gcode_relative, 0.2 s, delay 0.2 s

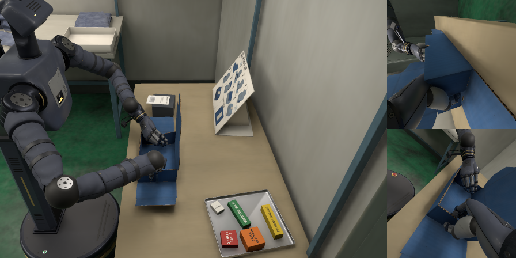R 485 -186 814, 0 0 -100, -2 100 0, 8, tips 22 41 123, 20 53 120, 4 74 125, -13 87 122, -28 90 109. L 515 39 811, 80 1 -60, -2 100 0, 8, tips 22 -41 123, 21 -54 121, 4 -74 125, -12 -87 122, -28 -89 109. Base. Camera 574 -1066 1780, 6 78 -63, 100 -4 4

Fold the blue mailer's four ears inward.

T1 G91 G1 X0.0 Y0.0 Z0.0 A0.0 B0.0 C0.0 S11.8
T1 M100 (thumb) -0.6 -6.6 1.1
T1 M100 (index) -0.1 5.3 1.1
T1 M100 (middle) 0.0 3.3 0.0
T1 M100 (ring) 0.0 2.8 0.0
T2 G91 G1 X0.0 Y0.0 Z0.0 A0.0 B0.0 C0.0 S0.0
